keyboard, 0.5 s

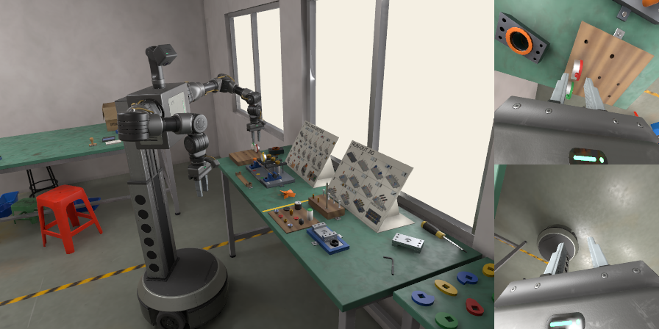R -224 592 1262, 0 100 0, -34 0 -94, 41. L 15 686 2215, 0 100 0, -88 0 -48, 31. Base. Camera 810, -3 36 93, 100 7 0

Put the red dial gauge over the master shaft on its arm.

L> f54
